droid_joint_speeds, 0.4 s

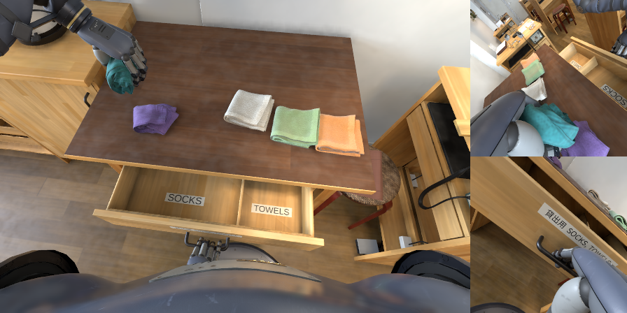R joints -4 0 -96 88 -50 -99 100, 146 100 672, 17 -2 -99, 98 -12 17, 96, tips 15 -12 123, 22 117 119, 4 106 124, -13 110 121, -34 117 93. L joints 74 49 -68 74 113 -89 -78, 554 263 981, 0 0 -100, 21 98 0, 22, tips 15 -26 125, 21 -63 125, 4 -63 125, -13 -58 122, -28 -59 109. Torso joints 704. Base. Head 0 62. Camera 117 0 1396, 47 0 -88, 0 -100 0

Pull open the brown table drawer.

[-0.11, -0.01, -0.01, -0.02, -0.05, 0.00, 0.02, 0.00, 0.000, 0.000, 0.000, 0.000, 0.000, 0.000, -0.001, 0.000, 0.007, 0.000, -0.004, 0.000, 0.000, 0.000, 0.000, 0.00, 0.00, 0.00, -0.01, 0.00, 0.00, 0.00, 0.80, 0.000, 0.000, 0.000, 0.000, 0.000, 0.000, 0.000, 0.000, 0.000, 0.000, 0.000, 0.000, 0.000, 0.000, 0.000, 0.002, 0.000, 0.000, 0.000, 0.00, 0.00]
